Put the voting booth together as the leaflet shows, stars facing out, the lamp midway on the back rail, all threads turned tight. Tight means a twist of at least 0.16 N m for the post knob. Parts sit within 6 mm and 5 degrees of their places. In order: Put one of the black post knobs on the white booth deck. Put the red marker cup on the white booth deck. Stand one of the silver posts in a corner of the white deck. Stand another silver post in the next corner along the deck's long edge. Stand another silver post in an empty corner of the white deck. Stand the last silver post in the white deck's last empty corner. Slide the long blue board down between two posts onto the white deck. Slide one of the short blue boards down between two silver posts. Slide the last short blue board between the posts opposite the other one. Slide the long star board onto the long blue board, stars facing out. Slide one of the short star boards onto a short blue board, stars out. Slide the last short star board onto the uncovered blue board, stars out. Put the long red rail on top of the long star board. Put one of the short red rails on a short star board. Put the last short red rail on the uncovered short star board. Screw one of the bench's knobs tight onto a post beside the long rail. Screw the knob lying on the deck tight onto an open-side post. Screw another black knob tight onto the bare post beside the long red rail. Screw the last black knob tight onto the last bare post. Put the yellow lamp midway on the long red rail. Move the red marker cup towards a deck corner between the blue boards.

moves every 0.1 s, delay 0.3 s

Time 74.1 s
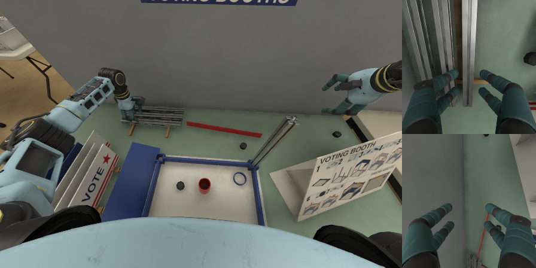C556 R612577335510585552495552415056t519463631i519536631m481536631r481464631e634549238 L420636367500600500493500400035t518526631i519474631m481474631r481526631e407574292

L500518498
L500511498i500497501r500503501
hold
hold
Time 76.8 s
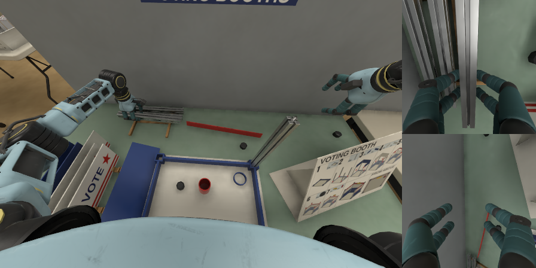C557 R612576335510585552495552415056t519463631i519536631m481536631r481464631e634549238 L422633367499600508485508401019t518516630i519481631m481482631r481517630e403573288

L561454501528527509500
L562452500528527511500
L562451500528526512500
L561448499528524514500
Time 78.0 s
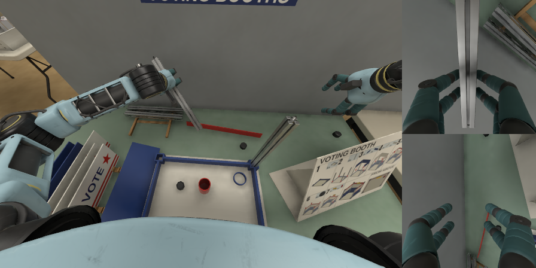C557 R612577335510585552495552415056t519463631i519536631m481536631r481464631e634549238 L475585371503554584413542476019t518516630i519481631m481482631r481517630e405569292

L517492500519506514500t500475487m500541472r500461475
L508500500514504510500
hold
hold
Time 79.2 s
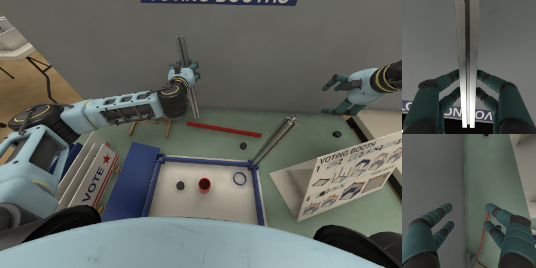C557 R612577335510585552495552415056t519463631i519536631m481536631r481464631e633549238 L491572371508515599401515505019t519516630i519481631m481482631r481517630e413568298

B452533499
B448537499
B446538500
B446538500
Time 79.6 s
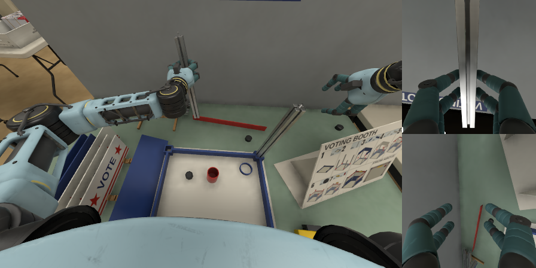C557 R611577335510585552495552415056t519463631i519536631m481536631r481464631e635549239 L491571371507515599401515505019t519516630i519481631m481482631r481517630e414568300

B449536499
B454533499
B461527500
B469521500
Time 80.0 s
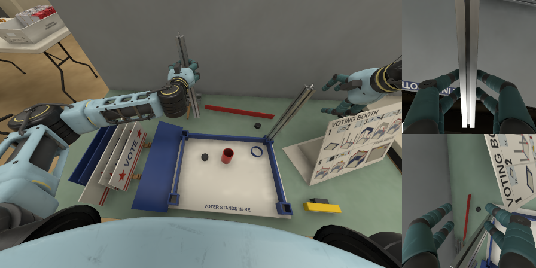C556 R612577335510585552495552415056t519463631i519536631m481536631r481464631e636549241 L492572372508515599401515505019t519516630i519481631m481482631r481517630e415568301

B480514500
B491507500
hold
hold
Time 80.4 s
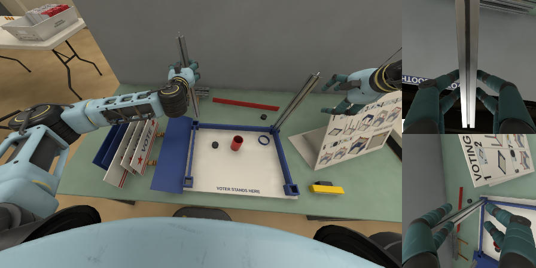C556 R612576336511585552495553415056t519463631i519536631m481536631r481464631e635549240 L492572372508515599401515505019t519516630i519481631m481482631r481517630e415568300

hold
hold
hold
hold
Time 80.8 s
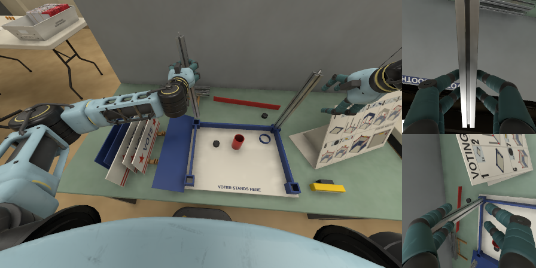C557 R612577336510585552495552415056t519463631i519536631m481536631r481464631e633549238 L491572372508516598401515505019t519516630i519481631m481482631r481517630e413568298

hold
hold
hold
Lt500476488m500541471
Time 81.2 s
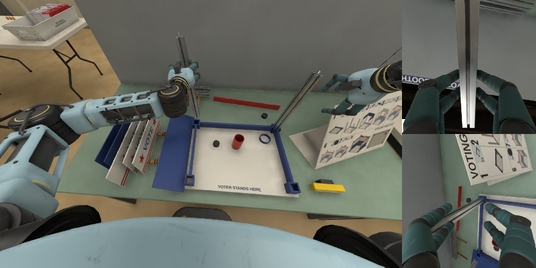C556 R612577335510585552495553415056t519463631i519536631m481536631r481464631e634549238 L492572372508515599401515505019t519516630i519481631m481482631r481517630e413568299

hold
hold
L497510499499500499500
L496521498
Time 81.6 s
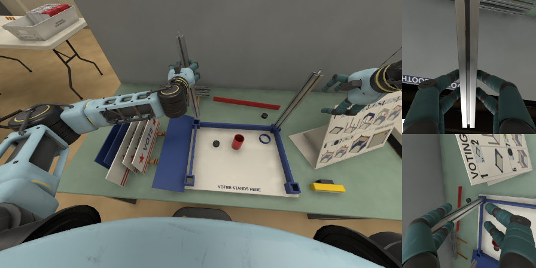C557 R612577335510585552495552415056t519463631i519536631m481536631r481464631e634549238 L492572372508515599401515505019t519516630i519481630m481482631r481517630e413568298

L495528498498500498500
L495527498498500498500
L496518498
hold
hold
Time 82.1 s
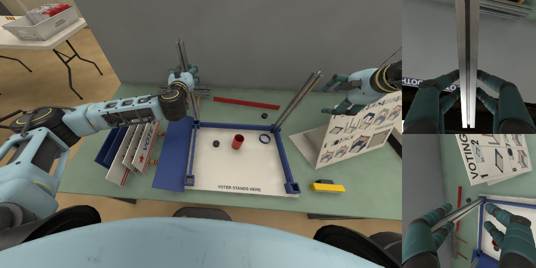C557 R612577335510585552495552415056t519463631i519536631m481536631r481464631e634549238 L491577371508516598401516505019t519516630i519481630m481482631r481517630e413570297

L499500499
hold
hold
L498501503499502499500
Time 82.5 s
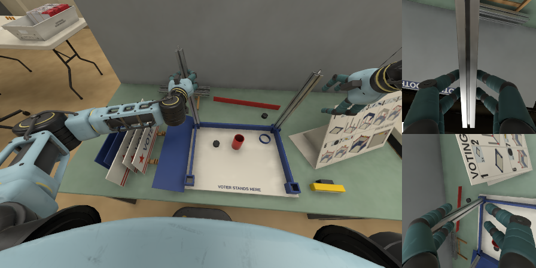C557 R612577335510585552495552415056t519463631i519536631m481536631r481464631e634549238 L490581371508517598402517505019t519516630i519481630m481482631r481517630e412572296

L496503506499503499500
L495506507498502499500
L495507505498501499500
L495506505
L494503505
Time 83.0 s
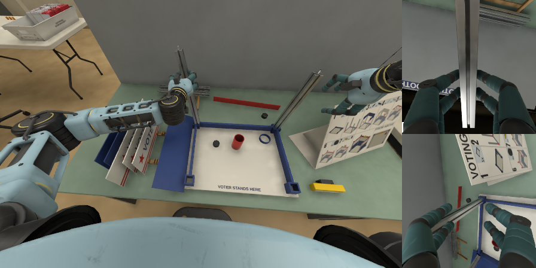C557 R612577335510585552495552415056t519463631i519536631m481536631r481464631e634549238 L490582372509518598402518506019t519516630i519481630m481482631r481517630e411572296

L493501505
L494500504
L496499502501500500500
L499499499502500501500
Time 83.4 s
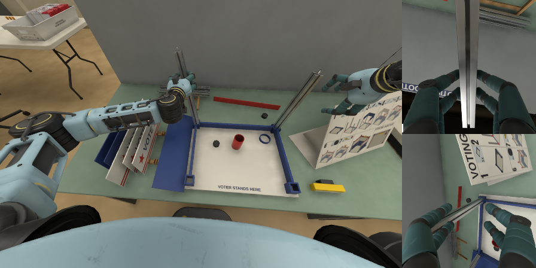C557 R612577335510585552495552415056t519463631i519536631m481536631r481464631e634549238 L488584374510520598402519507019t519516630i519481630m481482631r481517630e411572295

L502500496503500502500
L504502493503500503500
L507502489505500504500
L511501485506500505500
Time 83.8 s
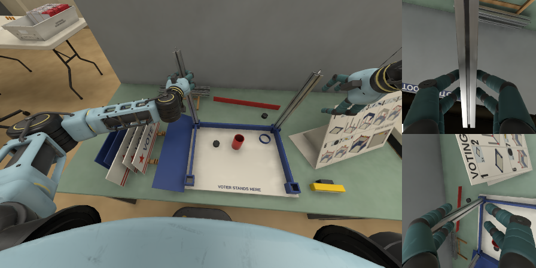C557 R612577335510585552495552415056t519463631i519536631m481536631r481464631e634549238 L487584376510519598402519507019t519516630i519481630m481482631r481517631e410572295

L513500482508500507500e510504505
L515500481508500507500e511503506
L515500481509500508500
L515501481508500507500
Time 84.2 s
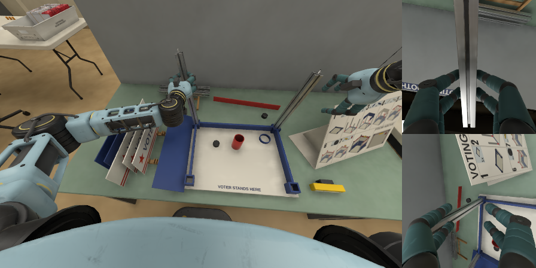C557 R612577335510585552495552415056t519463631i519536631m481536631r481464631e634549238 L490585373510515598401515507019t519516630i519481630m481482631r481517631e411574295

L515502480508500507500
L514503481508500507500
L510504486
L505505492
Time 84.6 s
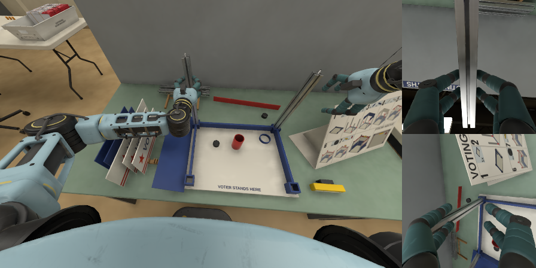C557 R612577335510585552495552415056t519463631i519536631m481536631r481464631e634549238 L495585367509507599401506508019t519516630i519481630m481482631r481517630e415575297

L502508496
L500510498
L499511499
L499511499
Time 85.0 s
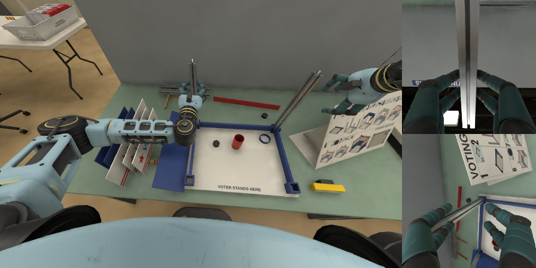C557 R612577335510585552495552415056t519463631i519536631m481536631r481464631e634549238 L498586363508500600400499508019t519516630i519481630m481482631r481517630e418577298

L499508499
L499505499
L499503499
hold
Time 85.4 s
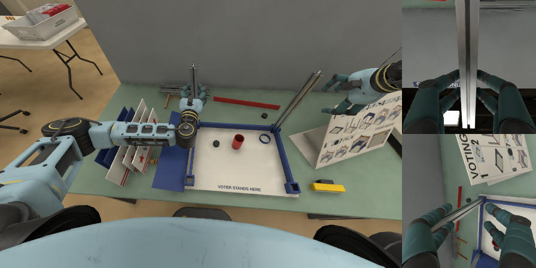C557 R612577335510585552495552415056t519463631i519536631m481536631r481464631e634549238 L499590363508500600400499508019t519517630i519481630m481482631r481517630e419579297

hold
hold
Lt500488495i500522490m500524488r500478490
Lt501500500i500499500m500499500r500499500
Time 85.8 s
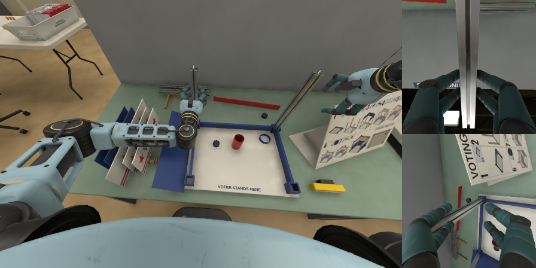C556 R612577335510585552495552415056t519463631i519536631m481536631r481464631e634549238 L499591363509500600400499509019t519517630i519481630m481482631r481517630e419580297

Lt500502500i500498500m500498500r500502500
Lt500504500i500496500m500496500r500504500
Lt500506500i500495500m500495500r500507500
Lt500507501i500494500m500494500r500507500
Lt500505501i500497500m500496500r500505500
hold
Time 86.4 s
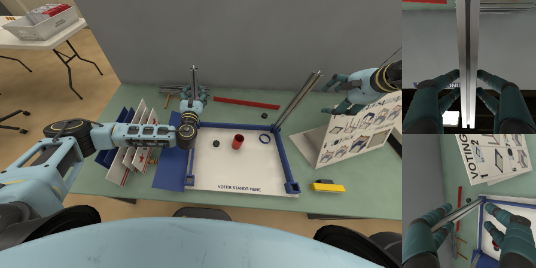C556 R612577335510585552495552415056t519463631i519536631m481536631r481464631e634549238 L499592363508500600400499508025t519519630i519478631m481479631r481520631e419580297

L498499492
L497499480
L495499470498500498500
L492499465494500494500e490503493
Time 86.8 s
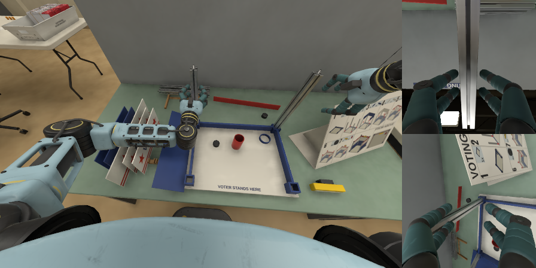C556 R612577335510585552495552415056t519463631i519536631m481536631r481464631e634549238 L499592363508500600400499508036t519526631i519474631m481474631r481526631e419580297

L486498468488498488500e486501492
L477499476482496482500e480498489
L469499485477494477500e474495485
L461500494475491475500e469492482
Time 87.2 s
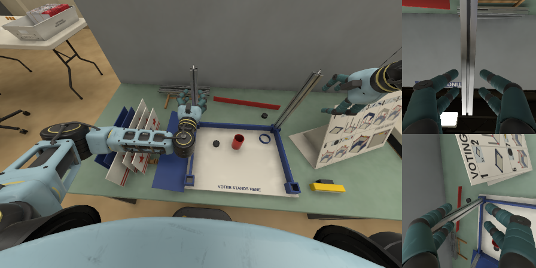C556 R612577335510585552495552415056t519463631i519536631m481536631r481464631e634549238 L497592354509504600400503509036t519526631i519474631m481474631r481526631e417581296

L455501501474489475500e467488480
L452502505474487475500e467486479
L449503508475485476500e468483478
L447505510475483477500
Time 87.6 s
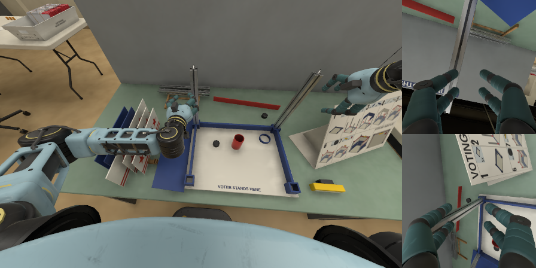C556 R612577335510585552495552415056t519463631i519536631m481536631r481464631e634549238 L488592349506526596404528498036t519526631i519474631m481474631r481526631e409580291

L446507511476481478500
L445509512476480478500
L443511512476478479500
L443512512477477480500
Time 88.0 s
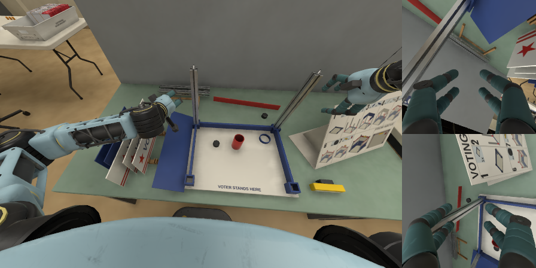C556 R612577336510585552495552415056t519463631i519536631m481536631r481464631e634549238 L471594352501551586417548473036t519526631i519474631m481474631r481526631e399575284

L445513511478478482500
L449513509481479484500
L457512507484482487500
L466510505487485491500
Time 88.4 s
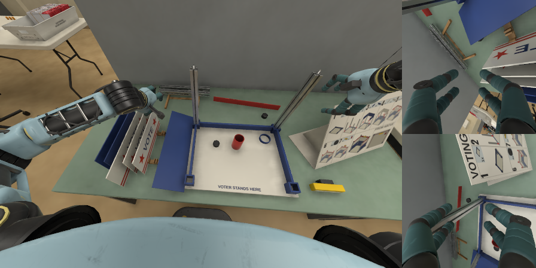C556 R612577336510585552495552415056t519463631i519536631m481536631r481464631e634549238 L456598355498570571436554445036t519526631i519474631m481474631r481526631e392570277

L477508503491490494500
L487504501
hold
hold
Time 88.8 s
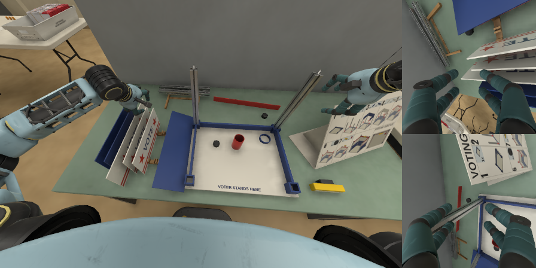C556 R612577335510585552495552415056t519463631i519536631m481536631r481464631e634549238 L440603358496584554460549422036t519526631i519474631m481474631r481526631e389567274

hold
hold
B503501497
B511502487
B523503472
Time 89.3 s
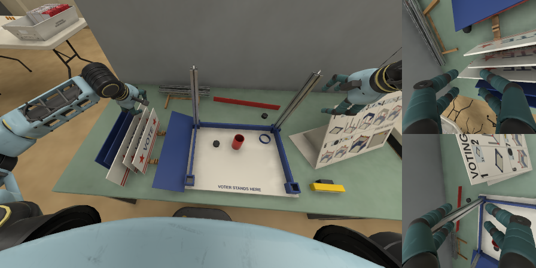C556 R612577335510585552495552415056t519463631i519536631m481536631r481464631e634549238 L438604358496585552463547420036t519526631i519474631m481474631r481526631e389567273

B536505458
B546506448
L500502503 B552506441
B554506438
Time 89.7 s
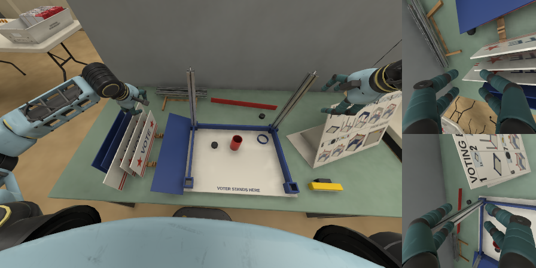C556 R612576336511585552495553415056t519463631i519536631m481536631r481464631e634549240 L438603359496585552463548420036t519526631i519474631m481474631r481526631e389567275

B553507438
B549506443
B542505451
B531504463
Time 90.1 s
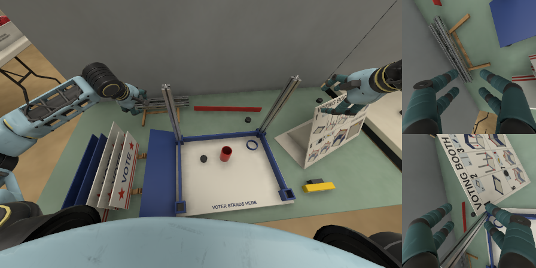C557 R612577336510585552495552415056t519463631i519536631m481536631r481464631e634549238 L438604358496585552463547420036t519526631i519474631m481474631r481526631e389567273

B519503477
B508501491
hold
hold
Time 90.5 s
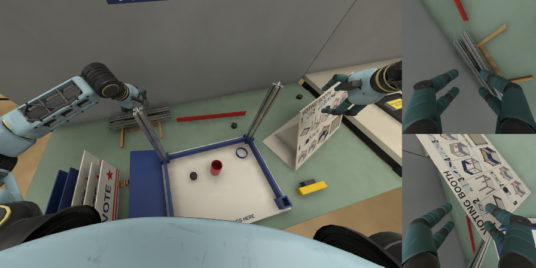C557 R612577335510585552495552415056t519463631i519536631m481536631r481464631e634549236 L438604358496586552463547420036t519526631i519474631m481474631r481526631e389567272

hold
hold
L490504502497496498500t500498500i500502500m500502500r500498500
L480508501493491495500t500495499i500507499m500507499r500493499
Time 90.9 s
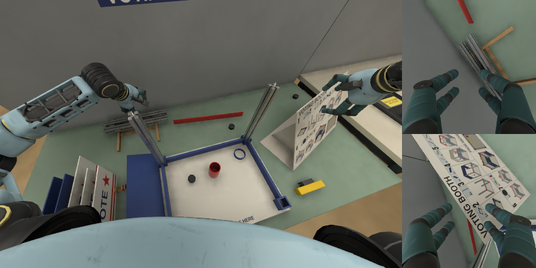C556 R612576335510585552495553415056t519463631i519536631m481536631r481464631e634549238 L438604358496585552463547420036t519526631i519474631m481474631r481526631e389567273

L465514502488485492500t500498500i500503500m500503500r500497500
L455520503484481490500t500501500i500499500m500499500r500501500
L448526503481477490500r500503501
L446531502480476490500m500498500
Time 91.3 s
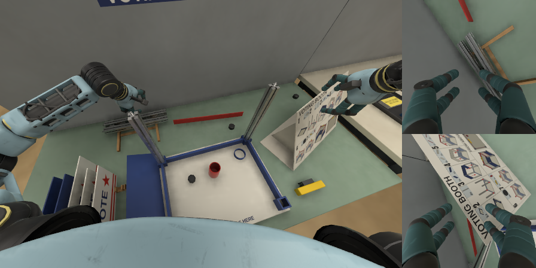C557 R612577335510585552495552415056t519463631i519536631m481536631r481464631e634549238 L436605358496586551465546418034t519525631i519475631m481474631r481526631e389567273

L447536501479475491500
L450539499480475493500
L457541498481477495500
L466541497484480497500
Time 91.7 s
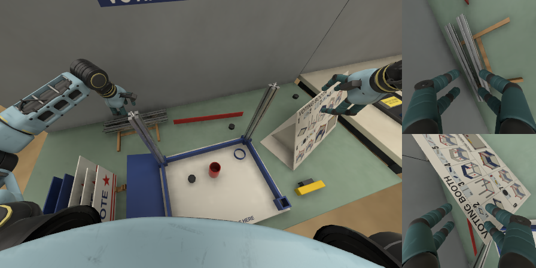C556 R612577336510585552495552415056t519463631i519536631m481536631r481464631e634549238 L423612359497594534488533406033t519525631i519476631m481475631r481525631e389568273

L477537497487484498500
L486531497490488500500
L493521497494492500500
hold
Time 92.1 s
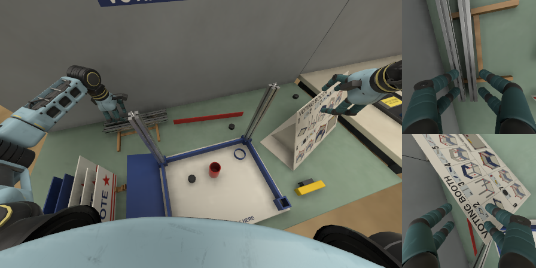C556 R612577335510585552495552415056t519463631i519536631m481536631r481464631e634549238 L407624359500599511516511402034t519525631i519475631m481475631r481525631e393571278

hold
hold
hold
hold
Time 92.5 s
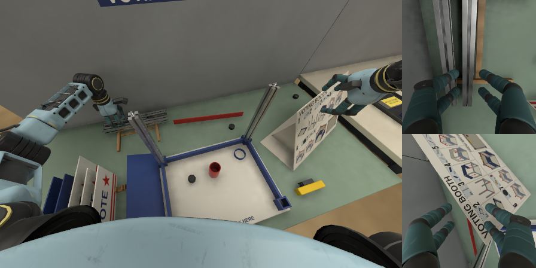C557 R612577335510585552495552415056t519463631i519536631m481536631r481464631e634549238 L402634358501600500530500404034t519525631i519475631m481475631r481525631e397574282

hold
hold
L501499500
hold
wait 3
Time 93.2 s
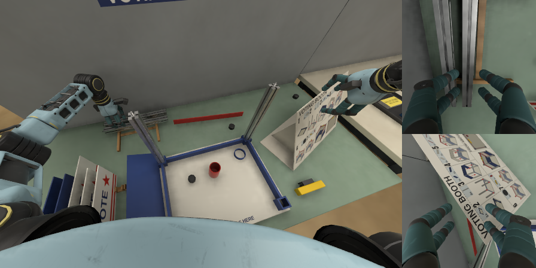C556 R612577335510585552495552415056t519463631i519536631m481536631r481464631e634549238 L402635358500600500530500405034t519525631i519475631m481475631r481525631e397574282

L511502502
L523505504500501501500
L533508507
L538509508500502501500
L538509508500502500500
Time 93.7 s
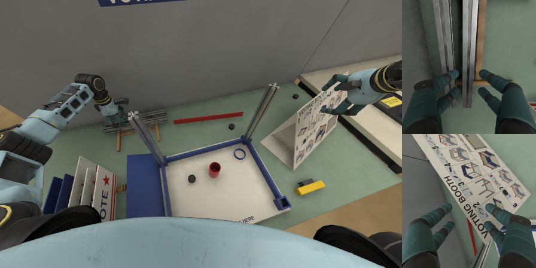C556 R612577335510585552495552415056t519463631i519536631m481536631r481464631e634549238 L403635358500600500530500405034t519525631i519475631m481475631r481525631e397574282

L536511508e517505513
L525516505
L514522503501501500500
L504522500
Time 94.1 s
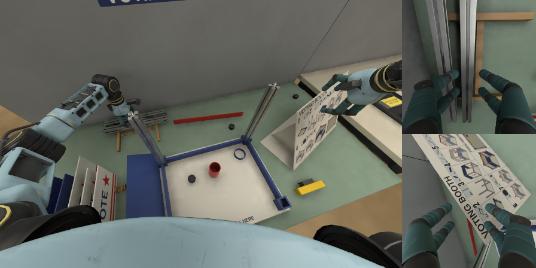C557 R612577335510585552495552415056t519463631i519536631m481536631r481464631e634549238 L415638361499600499528500404034t519525631i519475631m481475631r481525631e402577286

L501519499
L499512499
hold
L500503499
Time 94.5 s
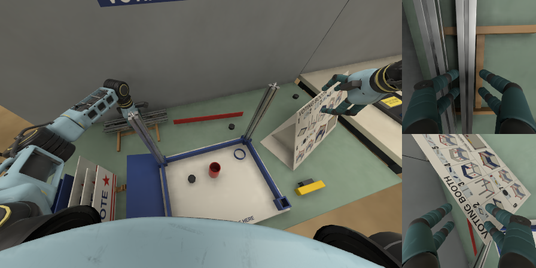C557 R612577335510585552495552415056t519463631i519536631m481536631r481464631e634549238 L420644363499600500527500404034t519525631i519475631m481475631r481525631e405579288

Li500500501
Lm500499501
hold
Lt500495500i500505500m500499500r500494500
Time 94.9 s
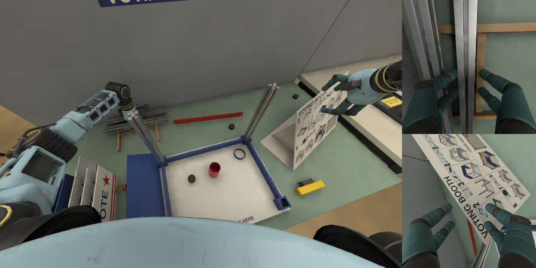C556 R612577335510585552495552415056t519463631i519536631m481536631r481464631e634549238 L420647363499600500527501404034t519525631i519475631m481476631r481525631e406580288

Li500506500
Lt500495500i500503500r500494500
Lt500495500i500499500r500494500
Lt500495500r500494499
Lt500495500r500494499
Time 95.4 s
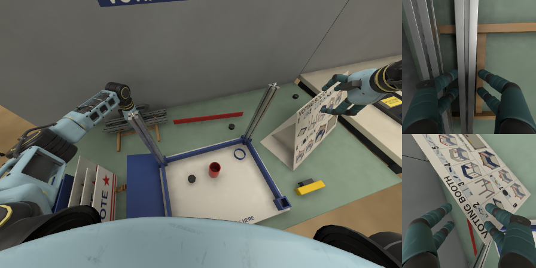C556 R612577335510585552495552415056t519463631i519536631m481536631r481464631e634549238 L420647363499600500527501404031t519523631i519476632m481475631r481523631e406580288

Lt500501500r500494500
Lt500491496i500519493m500516495r500485494
Lt500481491i500534485m500531487r500471484
Lt500473485i500544474m500542477r500461472
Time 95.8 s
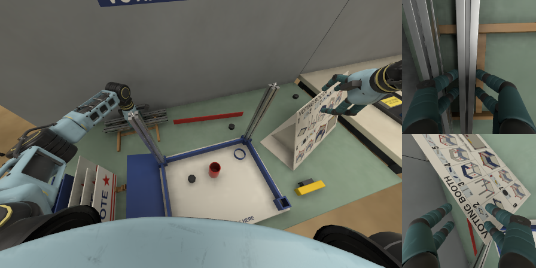C556 R612577335510585552495552415056t519463631i519536631m481536631r481464631e634549238 L420647363499600500527500404024t519517631i519476632m481475631r481516631e406580288

Li500541475
Lm500539478
L500490499i500541475
L500475499
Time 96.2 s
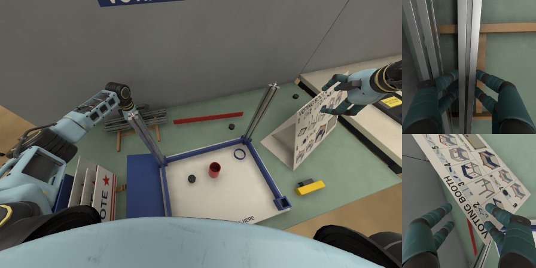C557 R612577335510585552495552415056t519463631i519536631m481536631r481464631e634549238 L420647363499600500527500404019t519515630i519479631m481478630r481514631e406580288

L502456498501503498500
L506441496502509496500
R500499498 L515432492503517494500
L527428486505526492500
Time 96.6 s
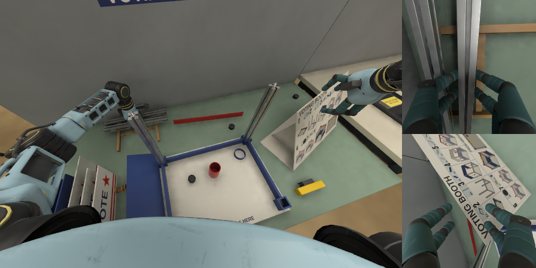C557 R612577335510585552495552415056t519463631i519536631m481536631r481464631e634549238 L420646363499600500527500404019t519514629i519479631m481478630r481513631e406579288

L540430481507532491500
L550433479509536491500e488484494
L557439479511537491500e493487498
L561445480512538490500e498490502
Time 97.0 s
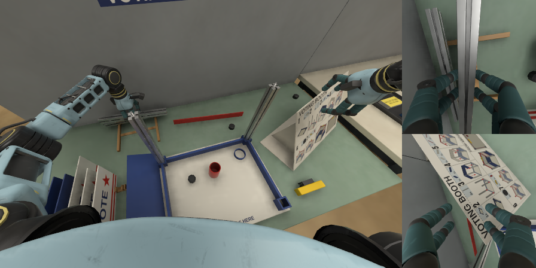C557 R612577335510585552495552415056t519463631i519536631m481536631r481464631e634549238 L425625361505600504512503401019t519514629i519479631m481478630r481513631e400574285

L563451482514537491500
L563456484516537491500
L560461486517534492500
L555467488517531492500
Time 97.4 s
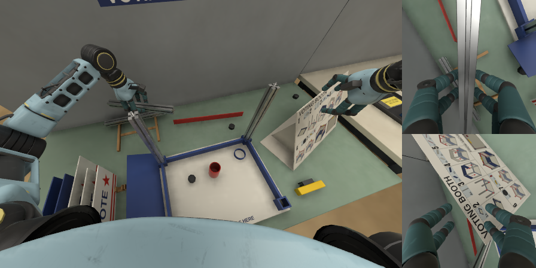C556 R612577335510585552495552415056t519463631i519536631m481536631r481464631e634549238 L442605355517598511474515405019t519514629i519479631m481478630r481513631e397569284

L546474490515525494500
L536481493512519495500
L524487495509513497500
L514492497
